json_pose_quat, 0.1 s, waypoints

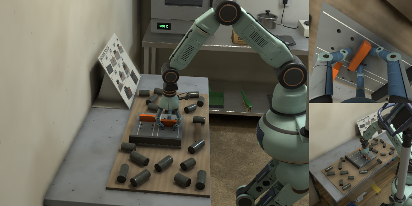R 471 9 47, -1 -7 -100, 0 100 -7, 50, tips 0 -33 146, 29 16 146, -29 16 146. Base. Camera 374 1714 993, 9 -89 -44, -99 -10 2
{"arm": {"position": [0.471, 0.009, 0.047], "rotation": [0.003, 0.000, -0.999, 0.036], "gripper": 0.050, "thumb": [0.000, -0.033, 0.146], "index": [0.029, 0.016, 0.146], "middle": [-0.029, 0.016, 0.146]}, "base": [0.000, 0.000, 0.000]}

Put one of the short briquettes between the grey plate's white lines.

{"arm": {"position": [0.468, 0.018, 0.077], "rotation": [0.001, 0.000, -1.000, 0.031], "gripper": 0.067, "thumb": [0.000, -0.044, 0.146], "index": [0.038, 0.022, 0.146], "middle": [-0.038, 0.022, 0.146]}}
